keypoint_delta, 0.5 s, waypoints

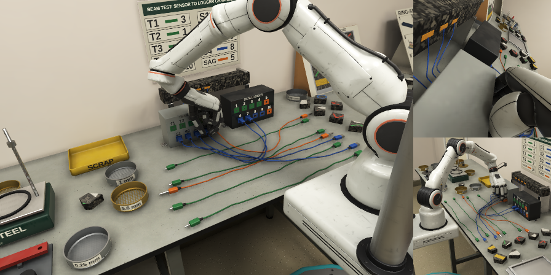R -45 493 941, -1 100 3, 94 0 34, 6, tips 21 54 175, 34 84 178, 8 80 177, -14 58 81, -31 59 74. Base. Camera 539, -4 49 87, 100 9 0

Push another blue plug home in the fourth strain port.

R501500499488500498508500506t500492501i500503500m500506501r500499509l500497507 B500500500
